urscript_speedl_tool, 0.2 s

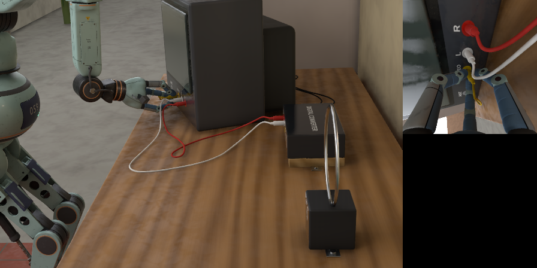R -126 517 1699, 86 29 41, -44 83 34, 10, tips 0 -13 147, 12 7 148, -11 6 148. Base. Camera 569, -2 35 94, 100 6 0

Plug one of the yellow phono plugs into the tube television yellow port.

speedl(in_tool([0.000, 0.000, 0.000, 0.00, 0.00, 0.00]), a=5)
rq_move(255)
set_thumb([0.000, 0.068, -0.032])
set_index([-0.088, -0.051, -0.051])
set_middle([0.065, -0.038, -0.051])
set_base([0.000, 0.000, 0.00])
